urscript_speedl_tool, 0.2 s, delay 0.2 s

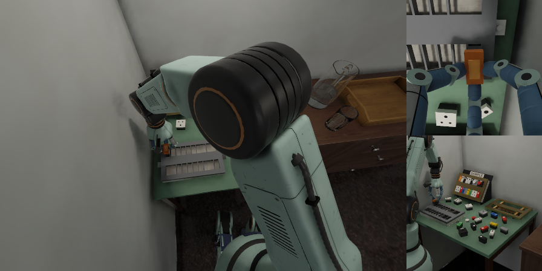R -155 590 292, 1 100 -9, -92 5 39, 20, tips 0 -19 146, 17 9 146, -14 9 145. Base. Camera 666, 0 87 50, 100 0 0

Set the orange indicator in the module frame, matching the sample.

speedl(in_tool([-0.008, 0.003, 0.027, 0.04, 0.00, 0.00]), a=5)
rq_move(245)
set_thumb([0.000, 0.000, 0.000])
set_index([0.000, 0.000, 0.000])
set_middle([0.000, 0.000, 0.000])
set_base([0.000, 0.000, 0.00])
